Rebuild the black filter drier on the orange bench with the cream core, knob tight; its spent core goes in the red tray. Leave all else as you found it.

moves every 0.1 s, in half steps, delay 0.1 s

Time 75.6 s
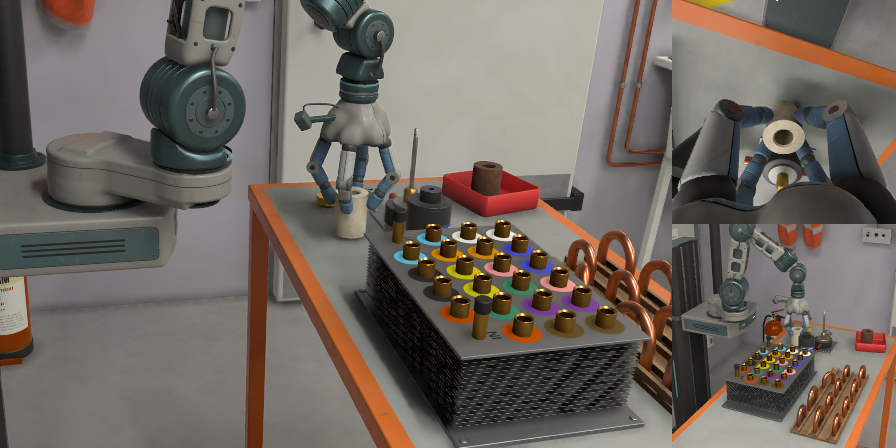C523 R512619564500600500524500597046t500468657i531500657m500533657r467500657e464510533

R506416502
R510402506
R516398510
R524398514
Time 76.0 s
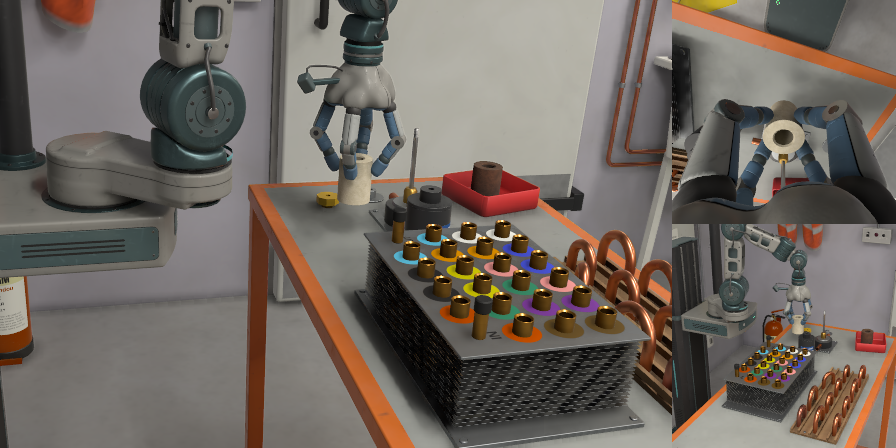C523 R513603564500600500524500597046t500468657i531500657m500533657r467500657e457509528

R534404520
R548410528e534502522
R560426536
R568448540
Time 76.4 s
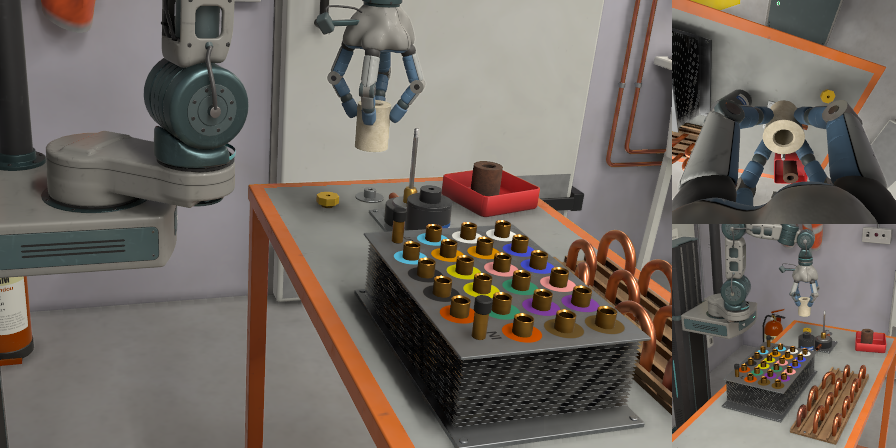C523 R520582568500600500524500597046t500468657i531500657m500533657r467500657e459509530

R566472540
R560492536
R544504526
R528512516
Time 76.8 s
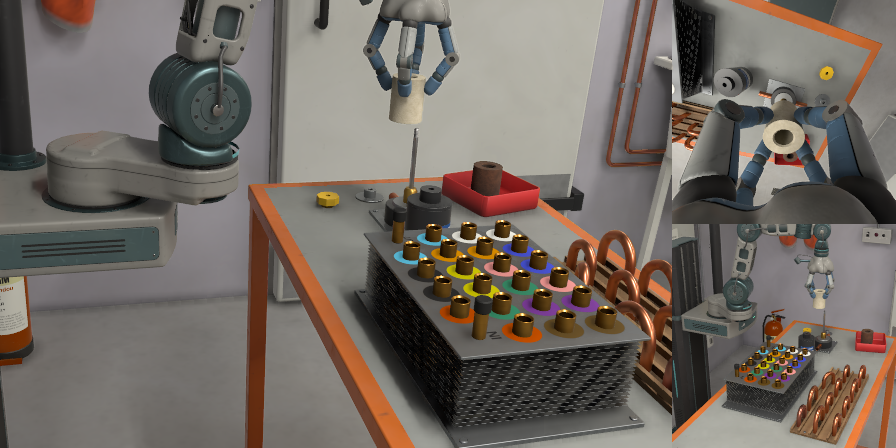C523 R535575576499600500524500597046t500468657i531500657m500533657r467500657e473512541

R514510508
hold
hold
hold
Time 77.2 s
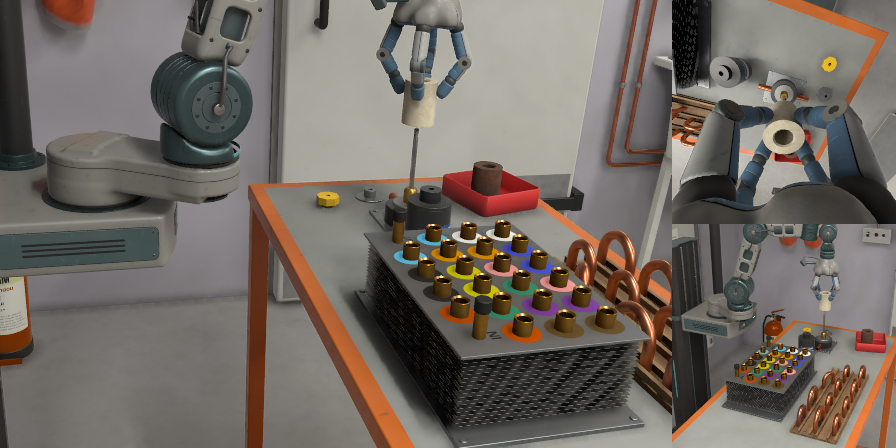C523 R537577578500600500524500597046t500468657i531500657m500533657r467500657e475512542

R498528500
R498556502
R498578500
R500588500
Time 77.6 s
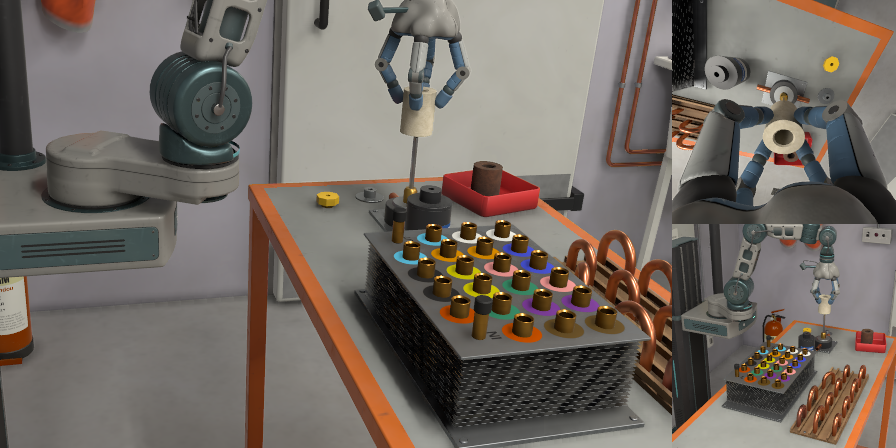C523 R537585578500600500524500597046t500468657i531500657m500533657r467500657e475513542

R500586500
R500574500
R500554500
R500542498
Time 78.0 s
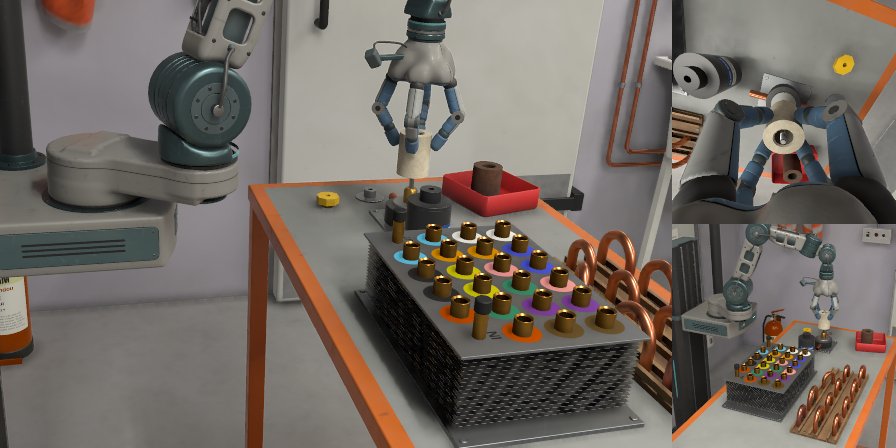C523 R537602578499600500524500597046t500468657i531500657m500533657r467500657e479514544

R498536500
R500534500
R500526500
R500516500
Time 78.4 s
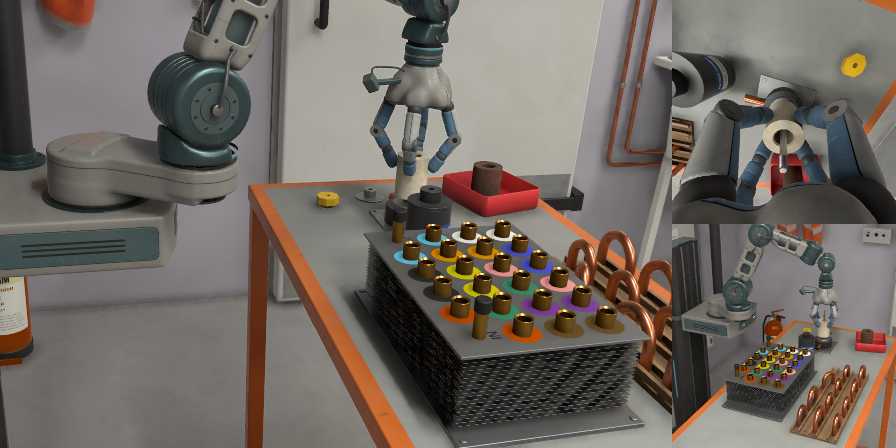C523 R537609578500600500524500597046t500468657i531500657m500533657r467500657e481515545

R498508500
hold
hold
hold
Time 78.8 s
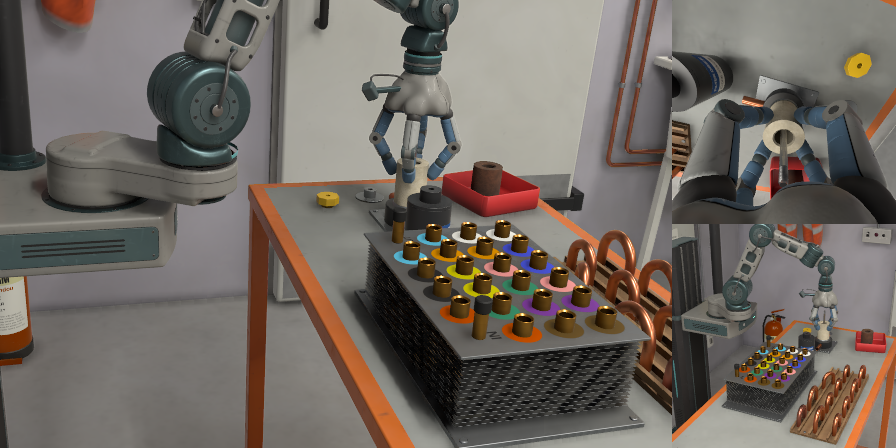C523 R537611578500600500524500597046t500468657i531500657m500533657r467500657e481515545

R500500500500502500500t500506498i489500496m500490496r510500496
R500500500500504500500t500501500i500500501m500501500r499500500
Rt500498500i502500500m500502500r498500500
Rt500496500i504500500m500504500r496500500
Rt500491500i510500499m500508500r492500500
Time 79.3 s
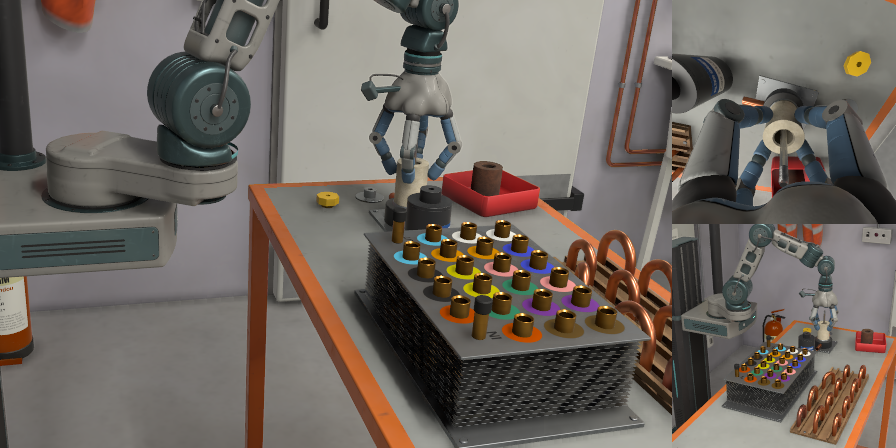C523 R537611578500600500525500597049t500467657i533500658m500534657r465500657e481515545

Rt500491500i510500499m500508500r492500500
Rt500494500i507500500m500506500r495500500
R500498500t500499500i502500500m500501500r499500500
R500486500r501500500
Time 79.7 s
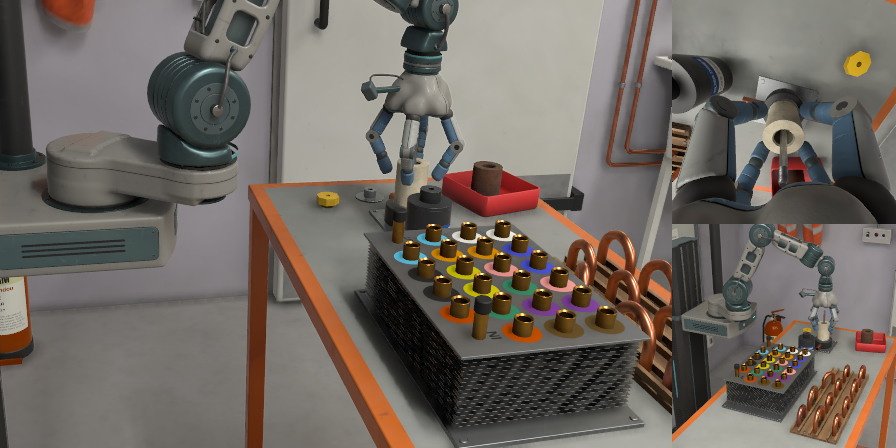C523 R537611578500600500525500597066t500457657i542500657m500542657r457500657e481515545

R500470500
R500446500
R500424500
R500416500
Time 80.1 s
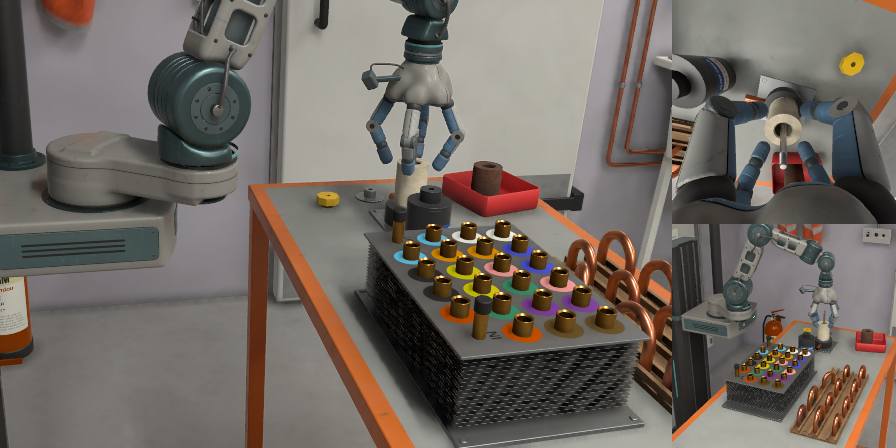C523 R537605578500600500525500597064t500458657i542500657m500541657r458500657e479514544

R500420500
R492438518
R482460540
R472494562498502500500
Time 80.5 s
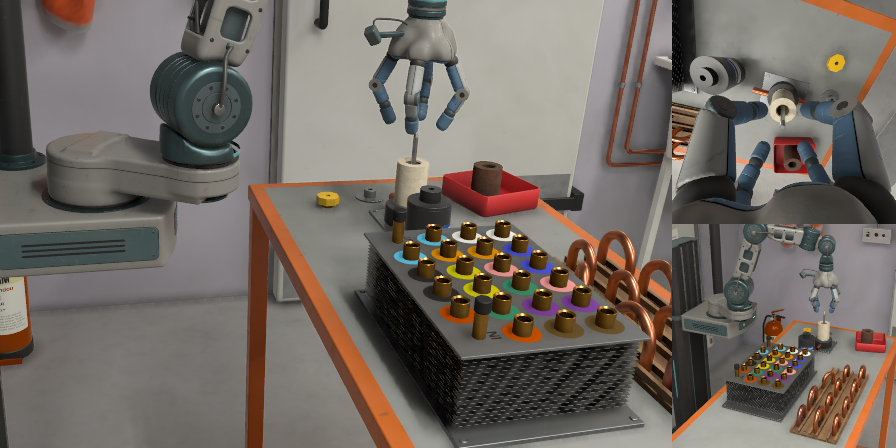C523 R536589579500600500525499597064t500458657i542500657m500541657r458500657e475512543

R464528574
R464554574
R466566570
R470576562502502500500
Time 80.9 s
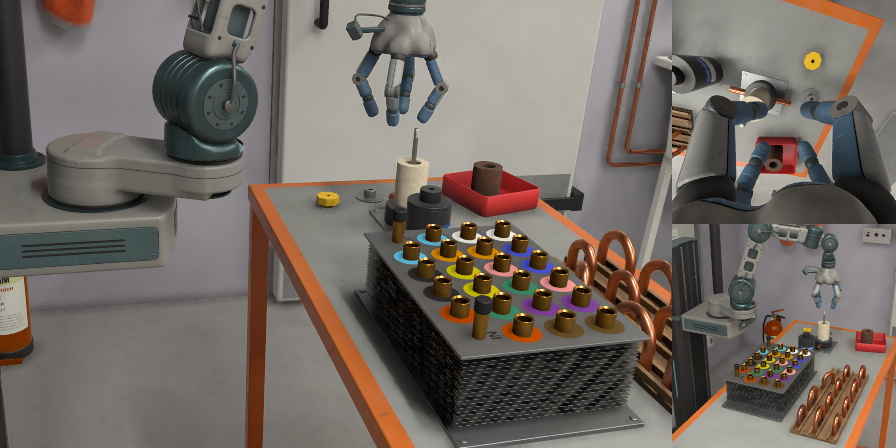C523 R530592593500600499526501596064t500458657i542500657m500541657r458500657e474512550

R472582554
R478584542e522518532
R484582530
R492572518
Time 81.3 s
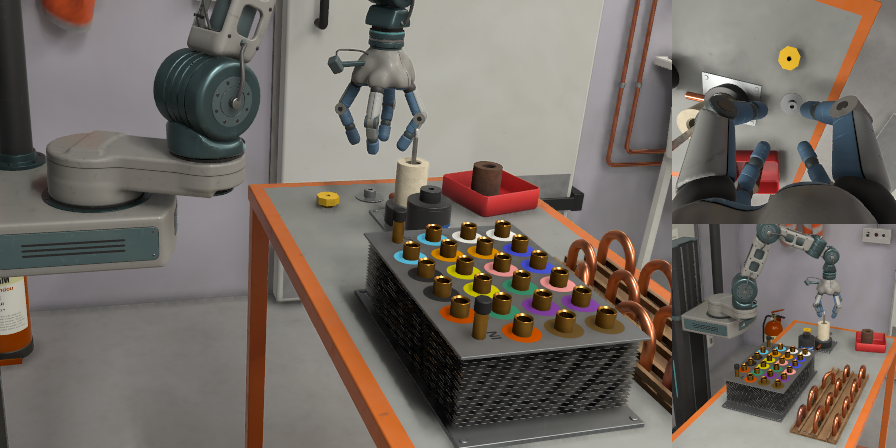C523 R524609605500600499527501596064t500458657i542500657m500541657r458500657e478515558

R494560512502502500500
R496542506
R500526500
R500514498500500500500
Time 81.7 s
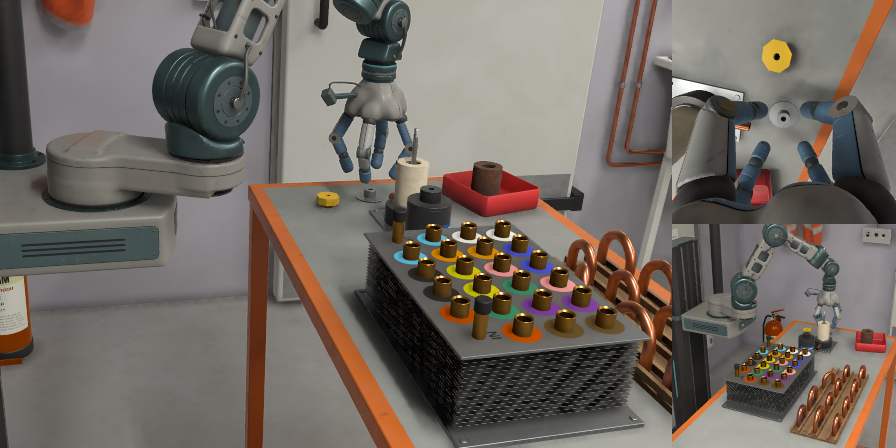C523 R522622608500600500528500596064t500458657i542500657m500541657r458500657e481518563

hold
R500502500
hold
hold
R502516502t500503500i497500500m500497500r503500500
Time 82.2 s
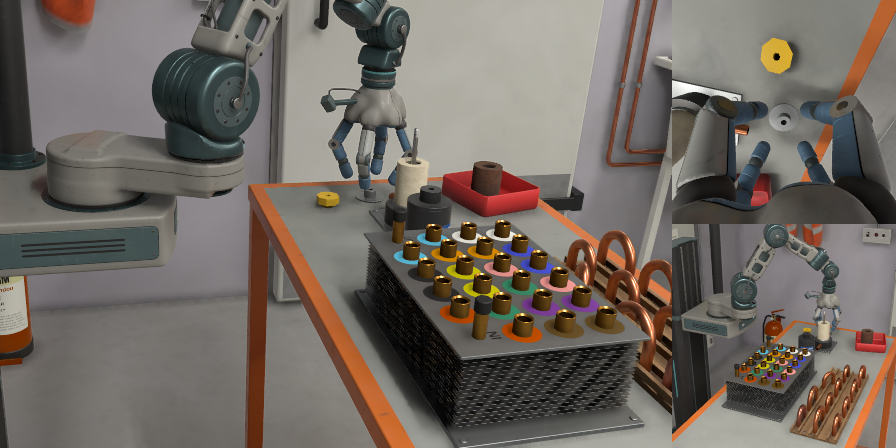C523 R522624608500600500528500596064t500458657i542500657m500541657r458500657e482519564

R504532502t500511500i488500500m500489500r512500500
R502534500t500511500m500489500
R500522500t500511500i488500500m500489500r512500500
R500510500t500505500i495500500m500495500r505500500
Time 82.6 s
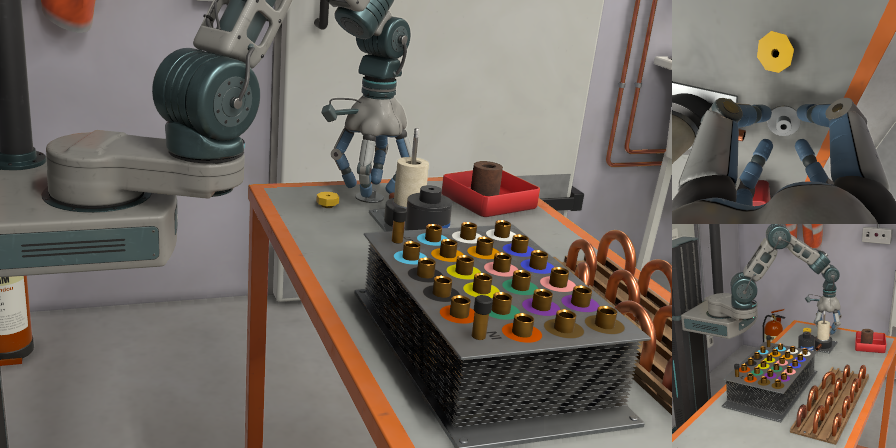C523 R523630608500600500528500596045t500468657i532500657m500532657r468500657e484521566

Rt500503499i494500498m500495498r505500498
Rt500504500i496500500m500496500r504500500
Ri496500500m500496500r504500500
Rt500503501i497500501
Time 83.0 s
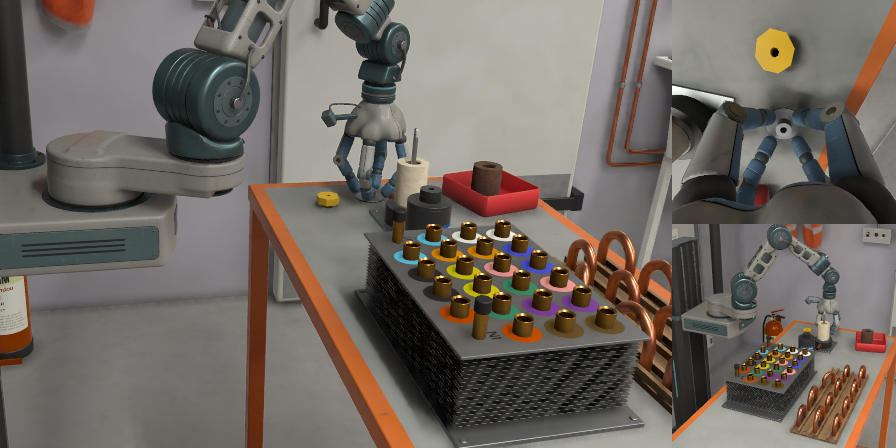C523 R523631608500600500528500596034t500473657i526500657m500527657r474500657e484521566

Rt500499500i499500500m500500501r501500500
Rt500504499i494500498m500494498r506500498
Rt500505500i495500500m500496500r504500500
Rt500504500m500496500
Rt500503501m500497501r502500501
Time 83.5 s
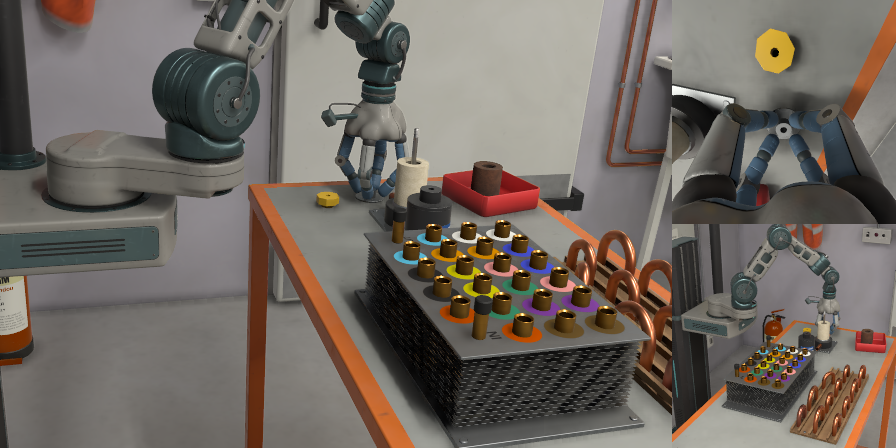C523 R523631608500600500528500596026t500478657i521500656m500522656r478500656e484521566

Rt500504501i496500501m500497501r503500501
Ri501500500m500496500r504500500
Rt500500499m500495500r504500500
Rt500499499m500495500r500500499
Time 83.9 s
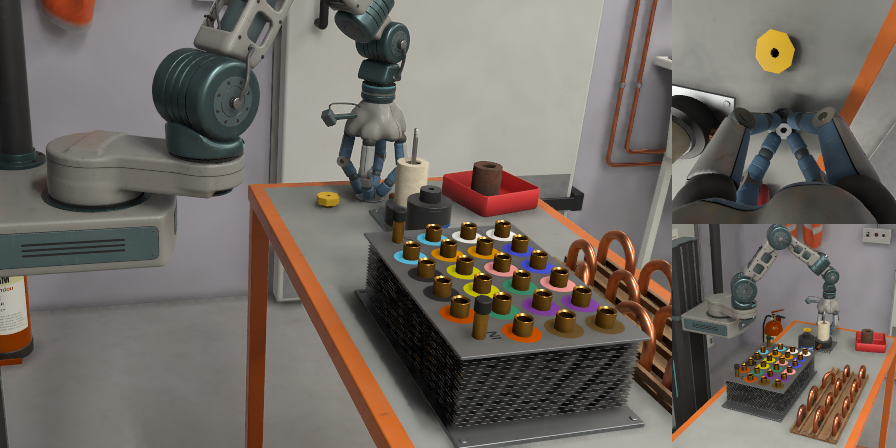C523 R523630608500600500528500596018t500481658i521500658m500519658r481500658e484521566

Rt500506498i493500498m500495498r505500498
Rt500511496i486500495m500491495r511500495
Rt500513495i485500494m500489493r513500494
Rt500511495
hold
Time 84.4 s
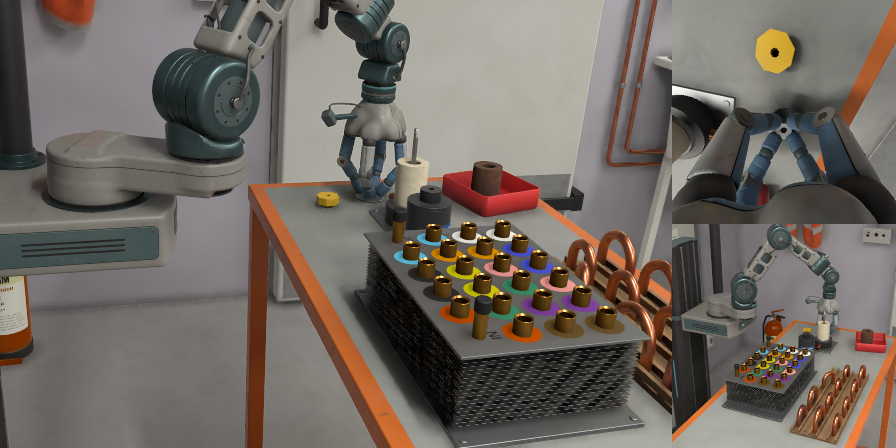C523 R523631608500600500528500596016t500482658i518500657m500517657r482500657e484521566

hold
R500488498
R500472498500502500500
R502448494500508500500
R506424486500514500500
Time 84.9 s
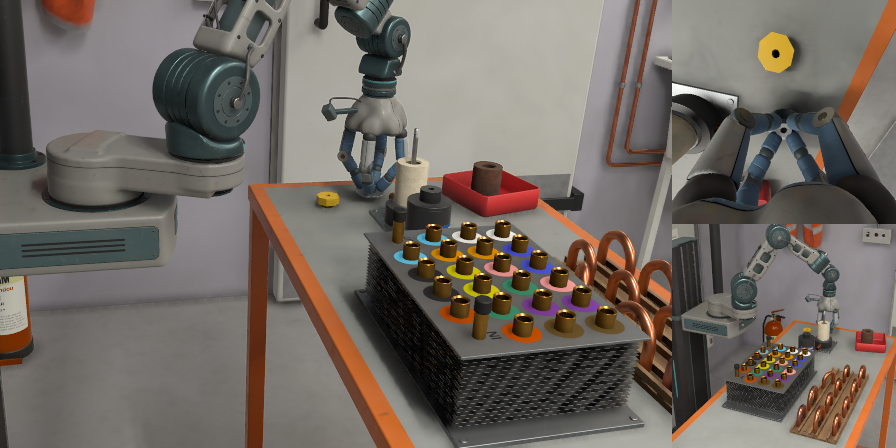C523 R523625608500600500530500595016t500482658i518500657m500517657r482500657e483519564

R512408474500516500500t500511495i485500492m500487493r514499493
R518402464500516500500t500512494i483500491m500485492r516499492
R522402456500518500500t500514493i481500490m500484491r517499491
R526406448500518500500
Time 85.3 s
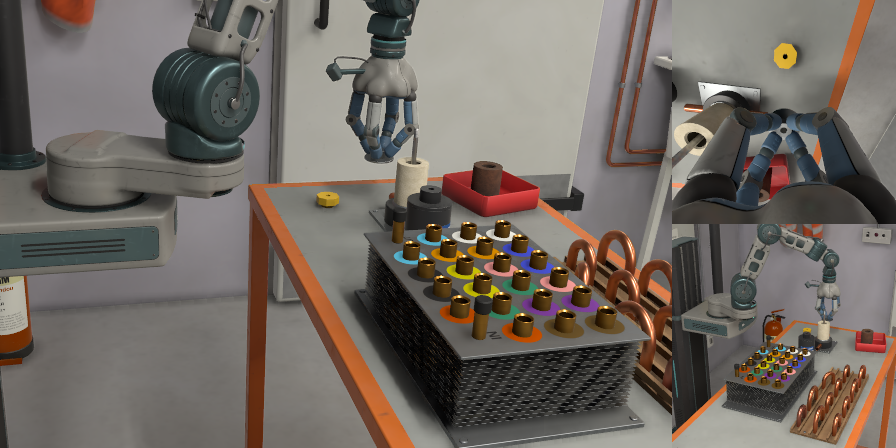C523 R527605601500600500542499591015t500482658i518500657m500517657r483500657e477514555

R528410442498516500500t500513494r517499491
R530414438498516502500r517499491
R532424436500518502500
R532438436500518500500
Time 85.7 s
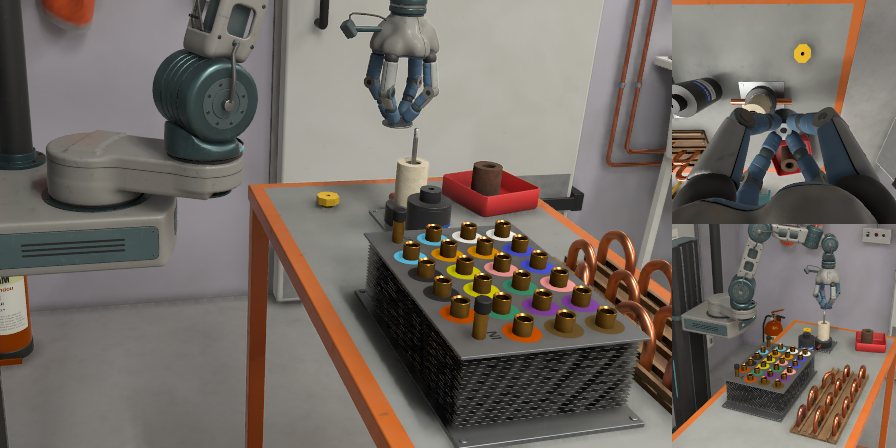C523 R532589590500600500551500586015t500482658i518500657m500516656r483500657e474512549

R528470442500516500500
R522500456498516500500
R514516474498518500500
R506520490500516500500
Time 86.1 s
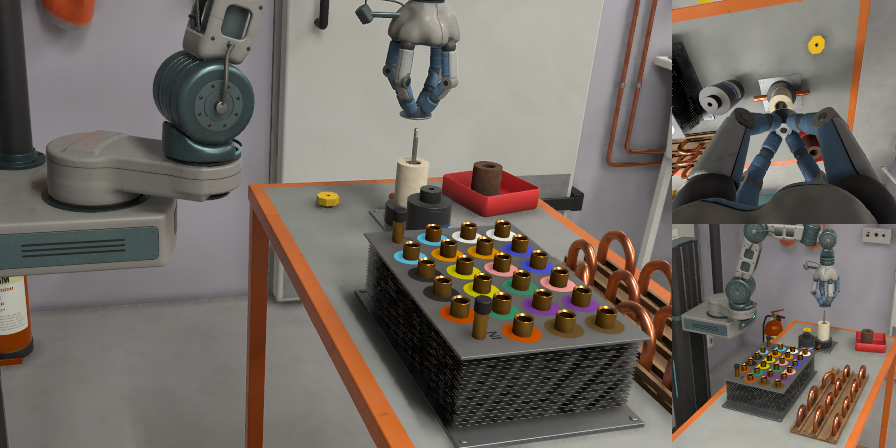C523 R537584579500600500561500579015t500482658i518500657m500516656r483500657e474512544

R500514498500510500500
Ri481499490m499485492r517499491
Ri481499490m499485492r517499491
Ri481499490m499485492r517499491
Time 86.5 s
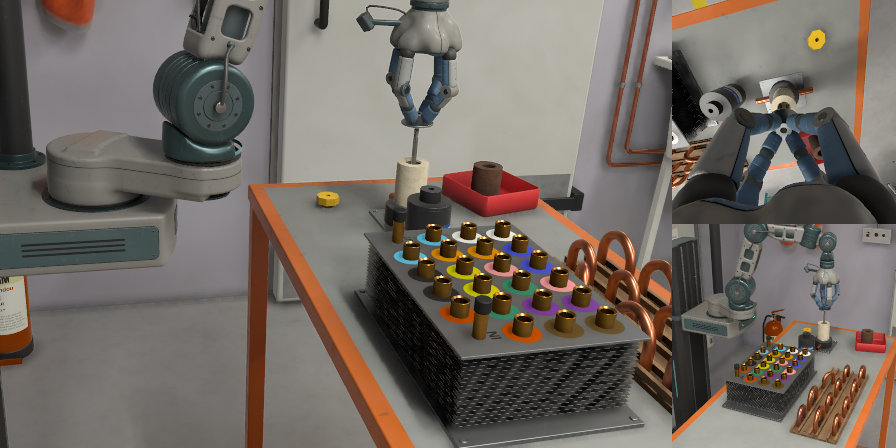C523 R538587578500600500566500575015t500482658i518500657m500516656r483500657e475512544

Ri481499490m499485492r517498491
R500504500i481499490m499485492r517498491
R500512500i481499490m499485492r517498491
R500516500i481499490m499485492r517498491
R500516500i481499490m499485492r517498491
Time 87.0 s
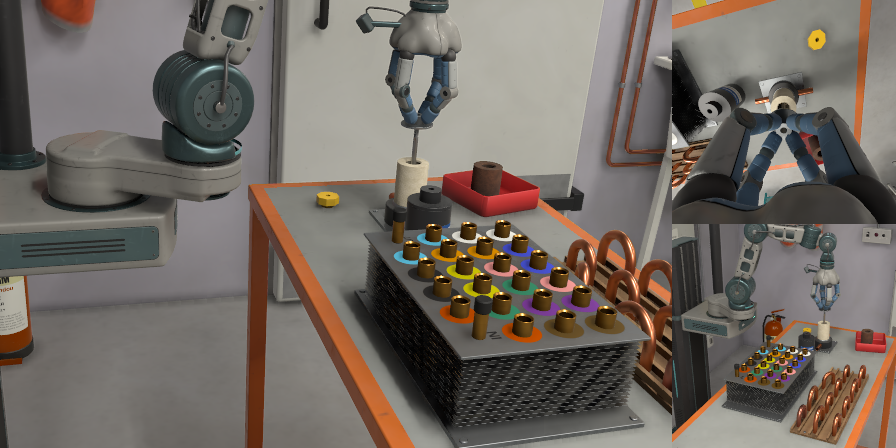C523 R537588578500600500566500575015t500482658i518500657m500516656r483500657e475512544

R500516500i481498490m499485492r517498491
R500520500i481498490m499485492r517498491
R500530500i481498490m499485492r517498491
R500542500i481498490m499485493r517498491
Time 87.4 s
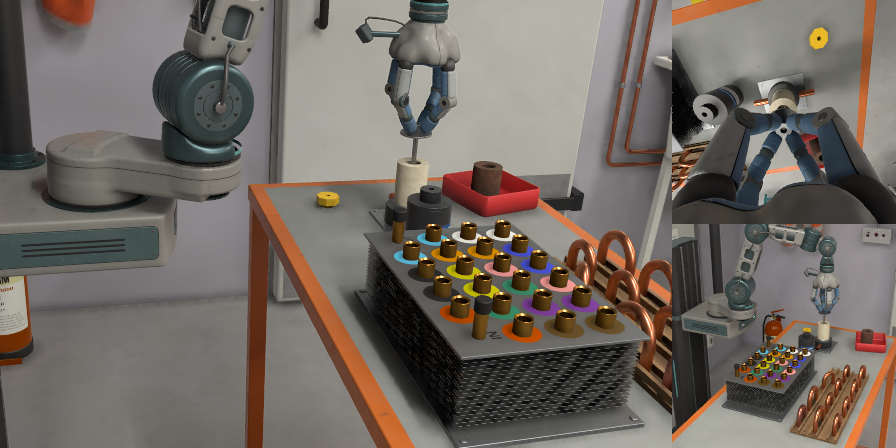C523 R538592578500600500566500575015t500482658i518500657m500516656r483500657e476512544

R500544500i481498490m499485493r517498491
R500538500i481498490m499485492r517498491
R498526500i481498490m499485492r517498491
R500518500i481498490m499485492r517498491
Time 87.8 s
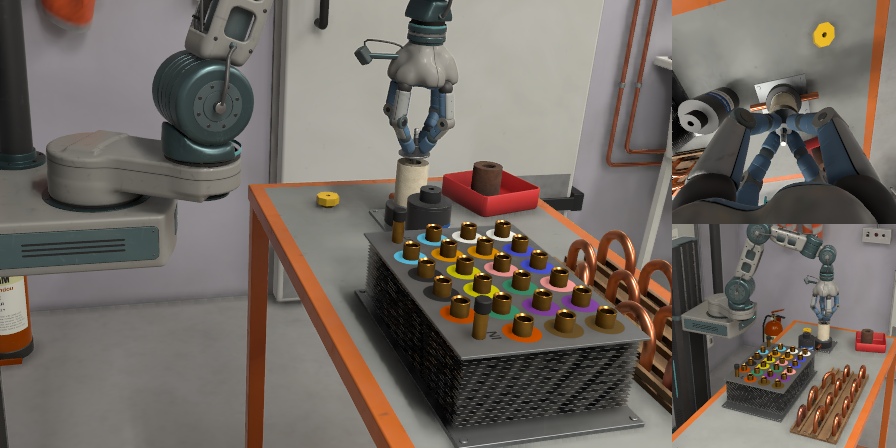C523 R538600578500600500566500575015t500482658i518500657m500517657r483500657e478513545

R500510500i481498490m499485492r517498491
R500504500i481498490m499485492r517498491
Ri481498490m498485492r517498491
Ri481498490m498485492r517498491
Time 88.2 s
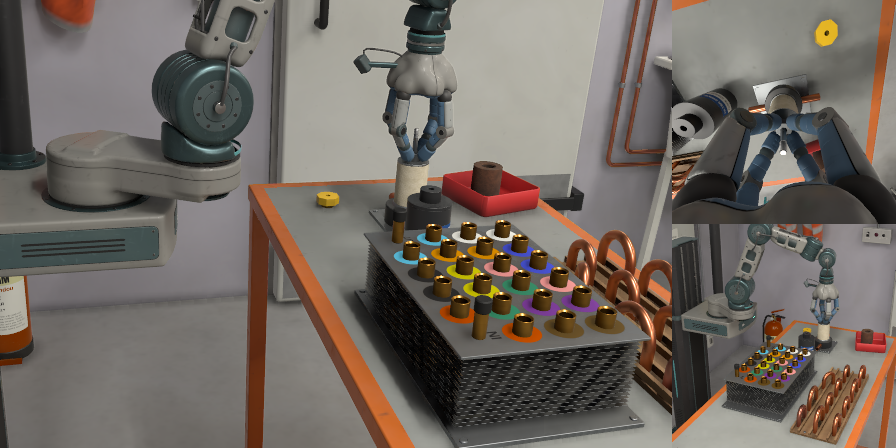C523 R538603578500600500566500575015t500482658i518500657m500517657r483500657e478513545

Ri481498490m498485492r517498491
Ri481498489m498485492r517497491
Rt500509496i487498493m499490495r511498494
R500500500500502500500t500502499i497500499m500498499r503500499
R500500500500504500500t500498500i502500500m500502500r498500500
Rt500496500i504500500m500503500r496500500
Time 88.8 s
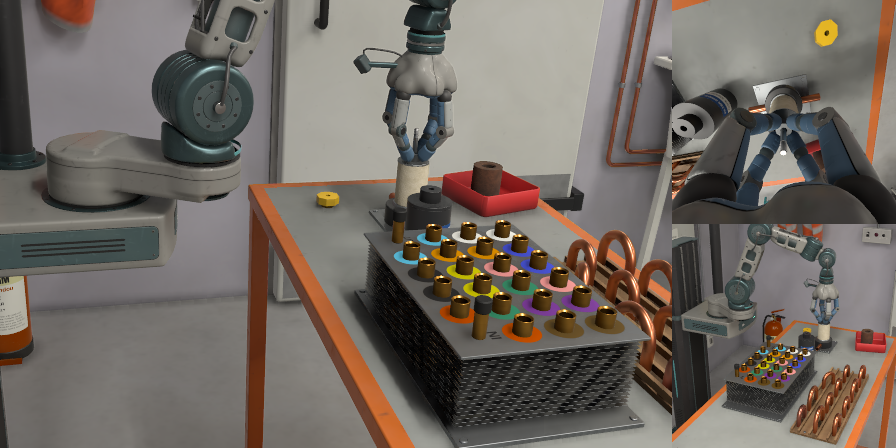C523 R538603578500600500566500575016t500482658i518500657m500517657r482500657e478513545

Rt500493500i506500500m500506500r493500500
Rt500491500i510500500m500509500r490500500
Rt500494499i506500500r494500500
Rm500505500
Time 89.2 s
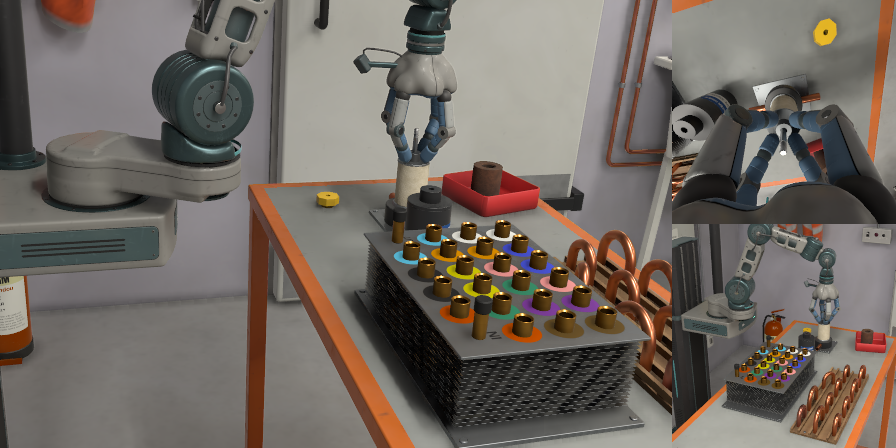C523 R538603578500600500567500574028t500475658i524500657m500523657r476500657e478513545

R500496500t500495500i505500500m500507500r494500500
R500478500t500483500i517500500m500518500r483500500
R500456500t500472500i528500500m500529500r471500500e490498488
R498436500t500472500i529500500m500529500r471500500
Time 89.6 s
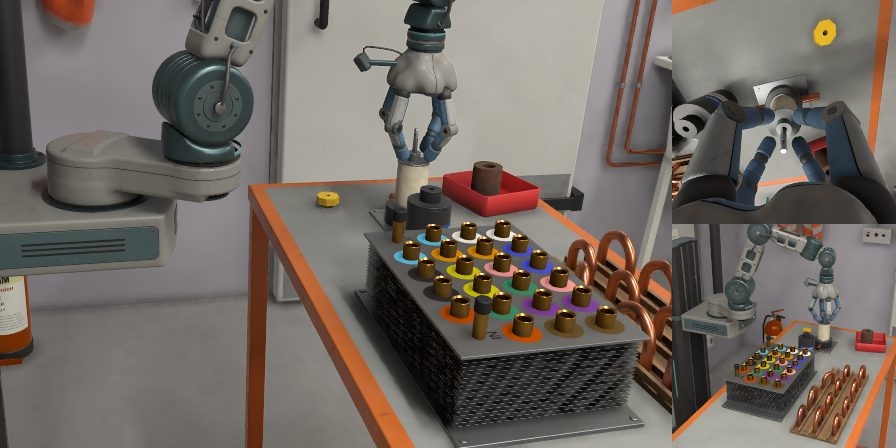C523 R538601578500600500567500574046t500467658i532500658m500532657r468500657e478513545

R500428492
R504438466
R506458434500498500500
R508484404
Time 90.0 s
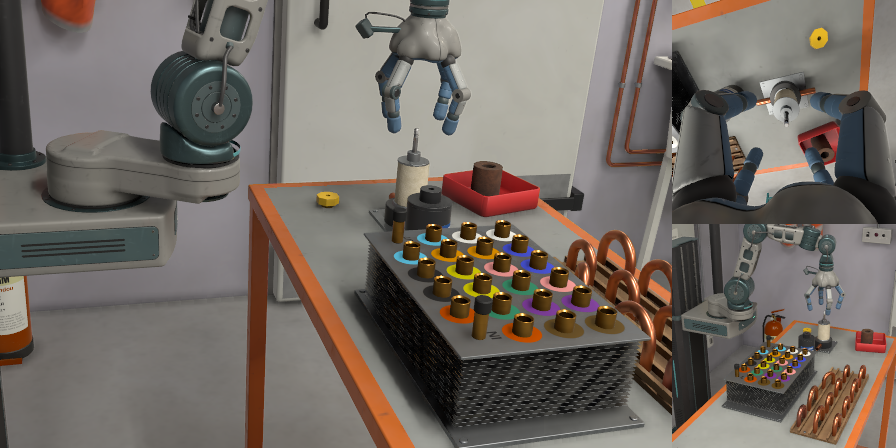C523 R538588576500600500567500574101t500440658i559500658m500559657r441500657e475512542

R506508392500498500500
R508528394
R508540402500498500500
R506546424
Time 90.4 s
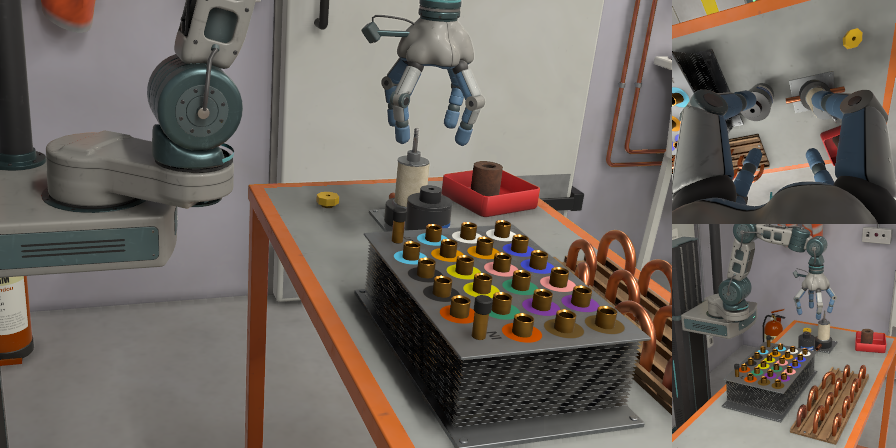C523 R540589552500600501566499575102t500439658i561500658m500561657r439500657e471511530

R504546448498498500500
R502538472498498500500
R500526488
R500512496
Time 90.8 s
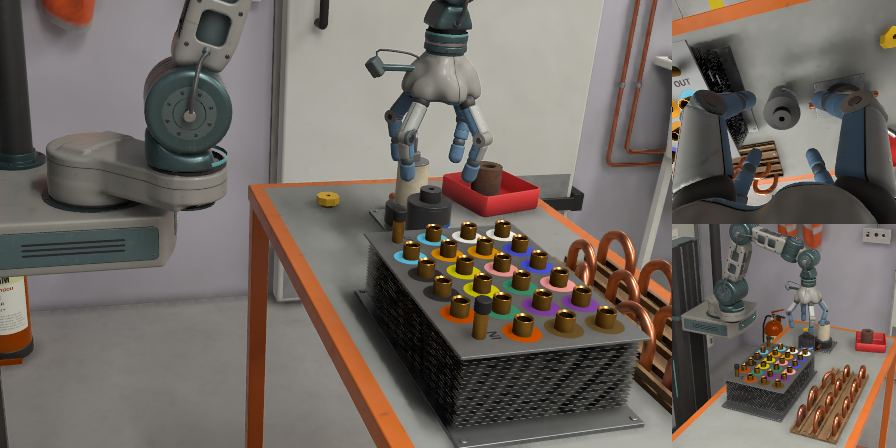C523 R540597543500600500565500576102t500439658i561500658m500561657r439500657e473512528

hold
R500502502500498500500
hold
hold
